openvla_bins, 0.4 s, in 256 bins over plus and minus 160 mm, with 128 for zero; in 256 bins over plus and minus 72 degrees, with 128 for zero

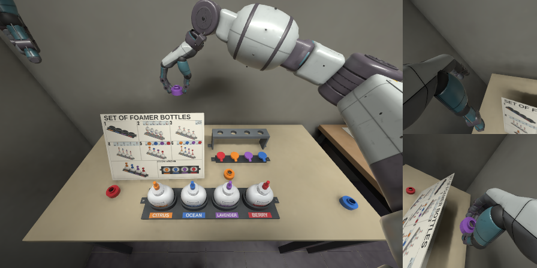R -99 -191 560, -1 72 70, -97 -16 16, 40, tips 22 30 153, 33 90 155, 9 90 154. L -431 -211 338, 1 73 68, 72 47 -52, 119, tips 21 14 152, 30 -130 154, 6 -130 154. Base. Head -14 44. Camera 581, 0 -72 -69

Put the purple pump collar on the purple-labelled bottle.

172 158 79 129 123 123 54 128 128 128 128 128 128 128 128 128 128 128 128 128 128 128 255 128 128 128 128 128 128 128 128 128 128 128 128 128 128
